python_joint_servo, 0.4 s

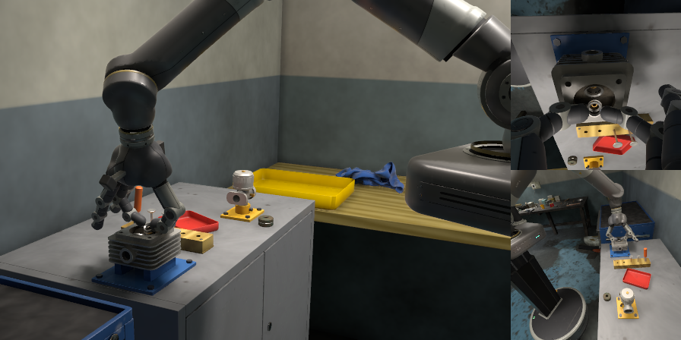R joints -28 50 21 85 -55 64 30, 572 362 92, 15 -19 -97, 94 32 8, 15, tips 0 -22 158, 30 99 175, 0 17 160, -30 106 172. Torso joints 887. Camera -292 917 436, 70 -68 -22, -69 -72 2
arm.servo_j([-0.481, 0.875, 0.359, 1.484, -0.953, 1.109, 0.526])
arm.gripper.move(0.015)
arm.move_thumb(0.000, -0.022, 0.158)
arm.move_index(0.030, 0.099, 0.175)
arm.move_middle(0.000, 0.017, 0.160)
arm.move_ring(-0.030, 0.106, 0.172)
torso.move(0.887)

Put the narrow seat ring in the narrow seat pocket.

arm.servo_j([-0.481, 0.875, 0.359, 1.484, -0.953, 1.108, 0.526])
arm.gripper.move(0.019)
arm.move_thumb(0.000, -0.024, 0.158)
arm.move_middle(0.000, 0.019, 0.160)
arm.move_ring(-0.030, 0.107, 0.171)
